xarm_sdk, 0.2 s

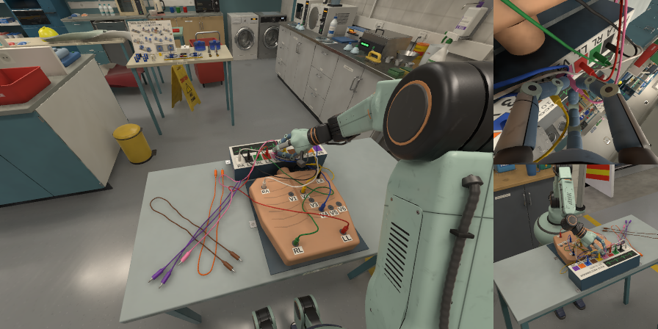R 561 -48 113, 51 53 -67, 49 46 74, 12, tips 0 -20 146, 11 2 146, -11 1 145. Base. Head -13 46. Camera 56 192 587, 68 -16 -72, -22 -97 0
arm.set_servo_cartesian([561.0, -48.3, 113.1, 132.2, -1.6, 134.7])
arm.set_gripper_position(70)
arm.move_thumb(0.0, -19.6, 146.3)
arm.move_index(11.1, 2.3, 146.4)
arm.move_middle(-10.6, 1.1, 145.3)
base.move(0.0, 0.0, 0.0)
head.move(-12.9, 45.8)

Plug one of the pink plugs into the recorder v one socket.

arm.set_servo_cartesian([561.0, -48.3, 109.0, 132.3, -1.6, 134.7])
arm.set_gripper_position(1)
arm.move_thumb(0.0, -19.8, 146.3)
arm.move_index(-5.8, -0.4, 138.0)
arm.move_middle(6.4, -1.7, 136.7)
base.move(-0.1, 0.0, 0.0)
head.move(-12.8, 45.8)
